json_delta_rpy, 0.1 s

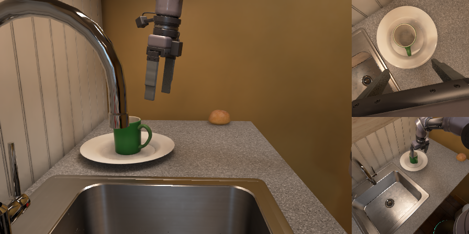R 547 389 187, 12 7 -99, 49 -87 0, 108. Camera -25 857 306, 71 -66 -25, -68 -73 0

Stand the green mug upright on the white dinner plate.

{"done": true}
